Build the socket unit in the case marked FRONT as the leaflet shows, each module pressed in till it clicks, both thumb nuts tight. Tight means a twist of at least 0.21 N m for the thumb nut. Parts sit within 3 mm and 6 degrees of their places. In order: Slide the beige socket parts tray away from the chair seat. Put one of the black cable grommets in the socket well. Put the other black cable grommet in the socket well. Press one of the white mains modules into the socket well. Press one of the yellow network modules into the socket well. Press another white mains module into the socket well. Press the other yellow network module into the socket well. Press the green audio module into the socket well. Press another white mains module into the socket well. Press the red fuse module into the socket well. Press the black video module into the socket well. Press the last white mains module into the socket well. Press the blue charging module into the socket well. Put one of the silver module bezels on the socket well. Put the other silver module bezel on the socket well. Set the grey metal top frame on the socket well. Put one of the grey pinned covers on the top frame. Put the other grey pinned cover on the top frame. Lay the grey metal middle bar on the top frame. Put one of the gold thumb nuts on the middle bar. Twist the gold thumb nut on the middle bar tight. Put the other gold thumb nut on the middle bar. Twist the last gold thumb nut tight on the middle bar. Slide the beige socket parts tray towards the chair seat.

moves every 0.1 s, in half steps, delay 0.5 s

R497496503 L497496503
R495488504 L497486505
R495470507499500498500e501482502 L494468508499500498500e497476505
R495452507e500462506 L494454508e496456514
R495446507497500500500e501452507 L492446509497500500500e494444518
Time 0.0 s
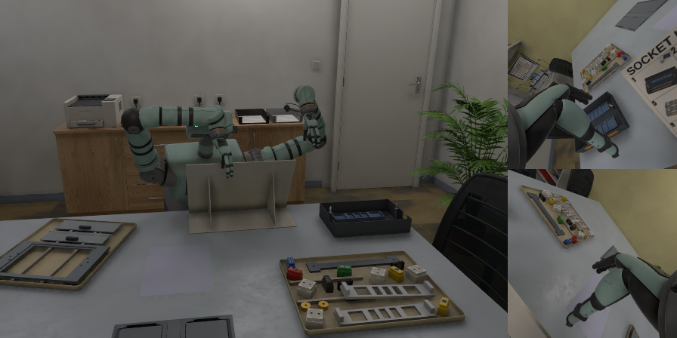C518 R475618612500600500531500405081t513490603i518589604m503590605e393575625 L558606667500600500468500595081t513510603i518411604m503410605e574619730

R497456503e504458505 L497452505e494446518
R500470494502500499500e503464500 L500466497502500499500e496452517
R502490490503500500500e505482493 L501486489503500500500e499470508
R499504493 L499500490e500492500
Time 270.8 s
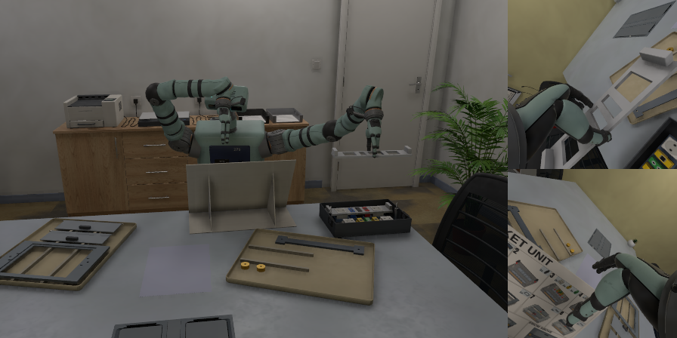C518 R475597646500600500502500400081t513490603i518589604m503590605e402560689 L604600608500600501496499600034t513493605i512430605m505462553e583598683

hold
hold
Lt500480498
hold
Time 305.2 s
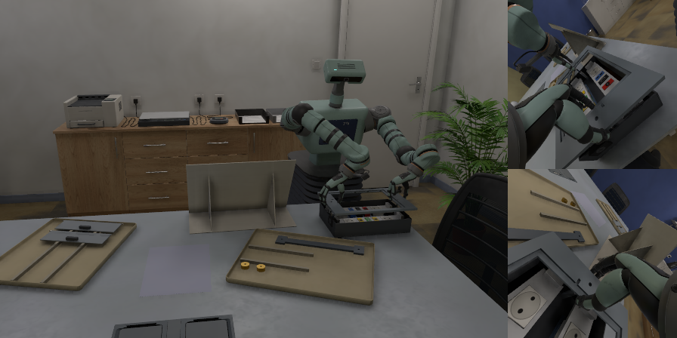C518 R576657630499600501401499485043t513514605i518570605m503570605e550579677 L642657639499600501599500514030t513491604i513435605m505462553e673633709

L501494504
R503492503 L502494506
hold
L501494504
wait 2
R497504505500502500500 L497502505
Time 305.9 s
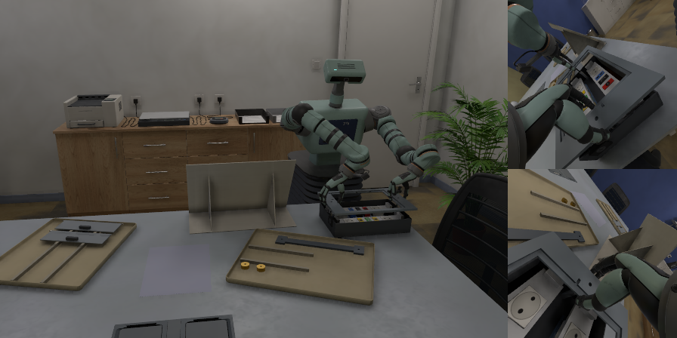C518 R576657630499600501401499485043t513514605i518570605m503570605e550579677 L642657639499600501599500514029t513491604i513435605m505462553e673633709

R495514507 L495510507500502500500
R497512505 L497510505
R498504504 L498504504
R500500506 L501500504
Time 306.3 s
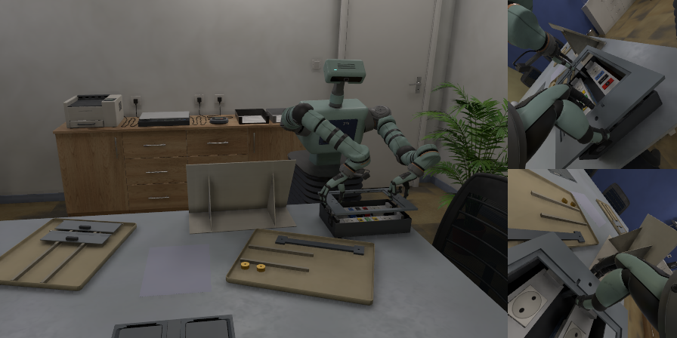C518 R577657629499600501401499485043t513514605i518570605m503570605e550579678 L643657639499600501599500514029t513491604i513435605m505462553e673633709

R501498504 L501500504
R500498503
hold
L500494506
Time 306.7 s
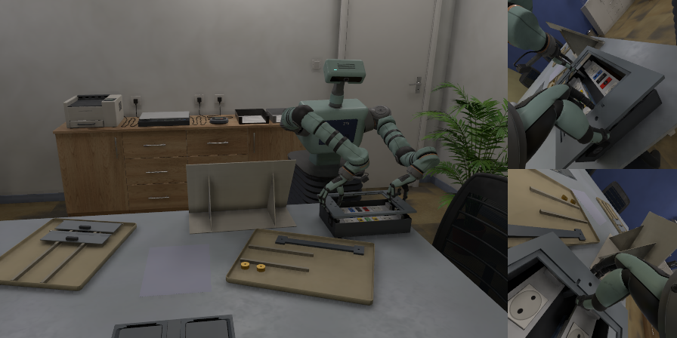C518 R576660630499600501401499486043t513514605i518570605m503570605e550581677 L642660639499600502599500513029t513491604i513435605m505462553e672634709

hold
hold
hold
R500498503 L501498504
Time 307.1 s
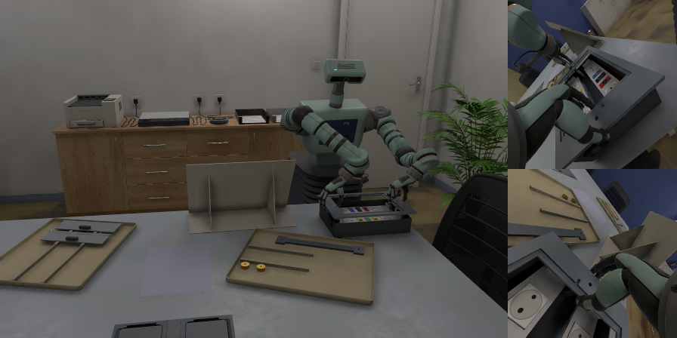C518 R576661630499600501401499486043t513514605i518570605m503570605e550582677 L642661639499600502599500513029t513491604i513435605m505462553e672634709

R500502503 L501502504
R500504503 L498504504
R500506503 L498506504
R501506504 L500506506
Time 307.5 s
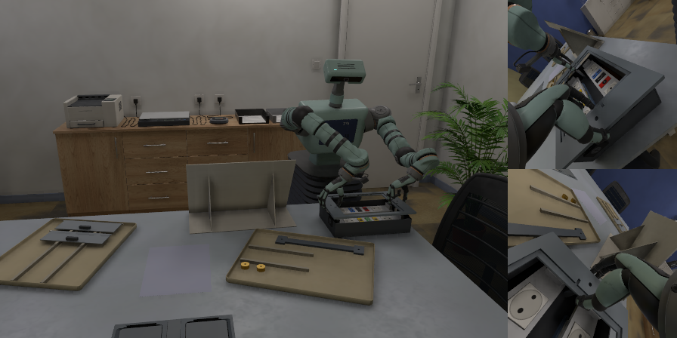C518 R576661630499600501401499486043t513514605i518570605m503570605e550582677 L642661640499600502599500513029t513491604i513435605m505462553e672634710

R501506504 L501504504
R500504503 L501504504
R500504503 L500504506
R498504504 L500504506
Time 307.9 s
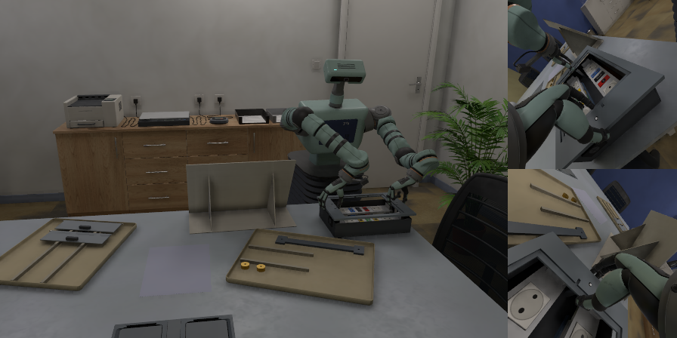C518 R576662630499600501401499486043t513514605i518570605m503570605e550583677 L642663639499600502599500513029t513491604i513435605m505462553e672635710

R498502504 L498502504
R500500503 L498500504
R500500503 L501498504
hold
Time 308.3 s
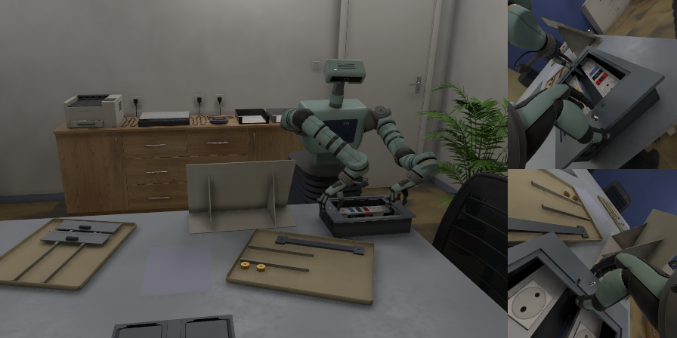C518 R576665630499600501401499486043t513514605i518570605m503570605e551584676 L642665639499600502599500513029t513491604i513435605m505462553e672635710

L500496506
hold
hold
Rt501519496i499488499m501492499 L500496503t502480497i502519496
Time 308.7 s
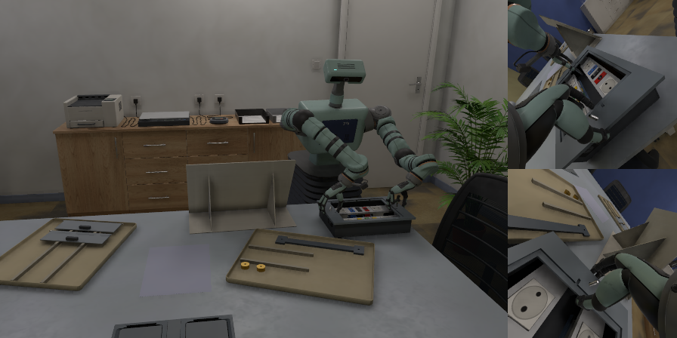C518 R576666630499600501401499486043t513514605i518570605m503570605e551585676 L642667639499600502599500513029t513491604i513435605m505462553e672636710

Rt500506499i500496500m500497500 Lt501493499i501506499
R500496503t500499500i500501500m500501500 Lt500501500i500499500
Rt500499500i500501500 Lt500501500i500499500
Rt500498500i500502500m500502500 Lt500502500i500498500
Rt500498500i500502500m500502500 Lt500502500i500498500
Rt500493500i500506500m500506500 Lt500504500i500494500m500500501
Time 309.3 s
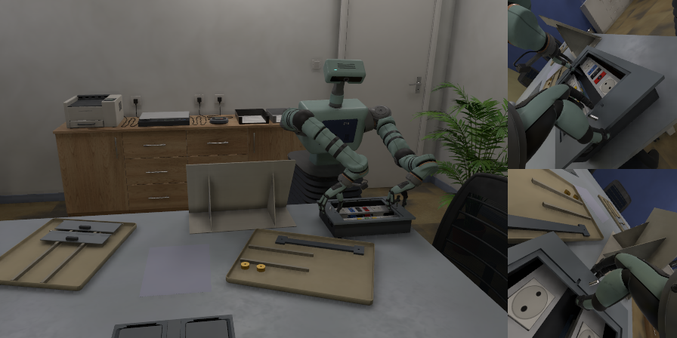C518 R576666630499600501401499486044t513514605i518570605m503570605e551586676 L642667639499600502599500513030t513491604i513435605m505462553e672636710

R500492503t500492500 L501490504t500504500i500493500m500501504
R500466503t500494500i500503500m500503500 L501464504t500502500m500502506
R498438504500502500500i500499500m500499500 L503434510499498498500m500501506
R492426512500514500500i500497500m500497500 L523416533499484498500t500499500m500500505
R484426521500530500500 L545414559500470500500m500500504
R482438526501544502500 L560424580501462502500
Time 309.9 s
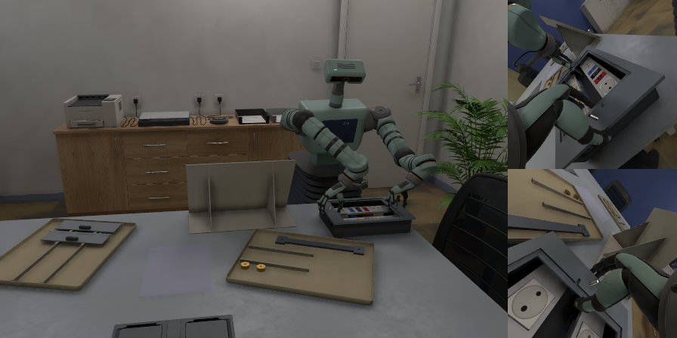C518 R576666630499600501401499486051t513510605i518574605m503574605e551586676 L642667639499600502599500513035t513495604i513431605m505462553e672636710

R481454527501554502500t500501500 L568438589501456502500e586530555
R478460527498560501500e492498499 L571444592501454502500e590518562
R475460529500562503500 L569444593503454500500e597498564
R472460532501562502500 L568444595504454502500e597482567
